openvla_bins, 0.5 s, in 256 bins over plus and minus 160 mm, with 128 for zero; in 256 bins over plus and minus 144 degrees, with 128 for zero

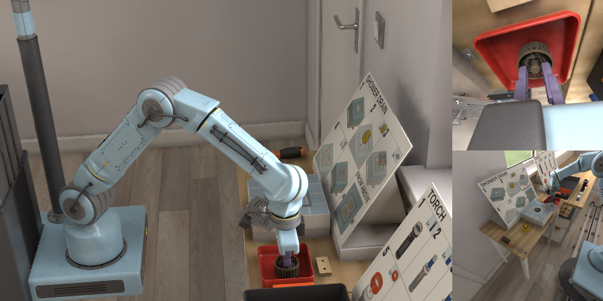R 138 239 1660, 5 87 49, 4 49 -87, 22. Base. Camera 1078, -5 -87 -49

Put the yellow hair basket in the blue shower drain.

125 62 125 128 128 128 76 128 128 128
